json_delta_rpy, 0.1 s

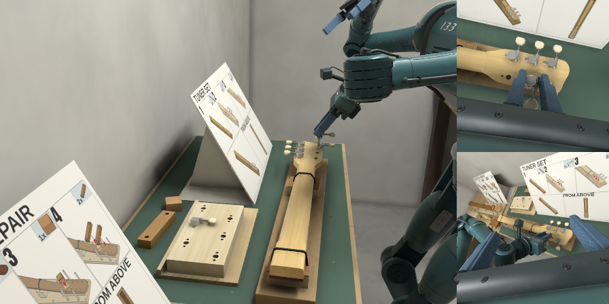R 366 -75 394, 56 66 -50, 51 -75 -43, 110. L 404 72 132, 57 -3 -82, -4 -100 0, 22. Base. Camera 418 1306 533, 17 -92 -35, -98 -18 -1

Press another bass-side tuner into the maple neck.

{"left": {"position": {"x": 0.0, "y": 0.1, "z": -6.0}, "grip": 0.11}}
